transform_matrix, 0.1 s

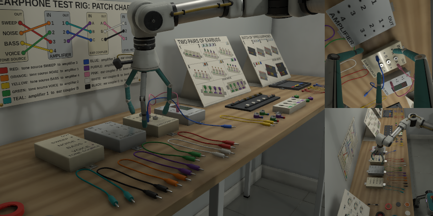R 705 -194 58, 9 -14 -99, 55 -82 16, 103, tips 0 -61 200, 49 28 200, -48 28 199. Base. Camera 68 509 318, 62 -75 -25, -77 -63 0
matrix: 0.827 0.555 0.090 0.705 0.562 -0.816 -0.136 -0.194 -0.002 0.163 -0.987 0.058; gripper: 0.103; thumb: 0.000 -0.061 0.200; index: 0.049 0.028 0.200; middle: -0.048 0.028 0.199
base: 0.000 0.000 0.000

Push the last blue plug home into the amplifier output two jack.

matrix: 0.827 0.562 0.006 0.705 0.562 -0.827 -0.007 -0.194 0.001 0.009 -1.000 0.064; gripper: 0.100; thumb: 0.000 -0.057 0.199; index: 0.049 0.029 0.200; middle: -0.048 0.029 0.199
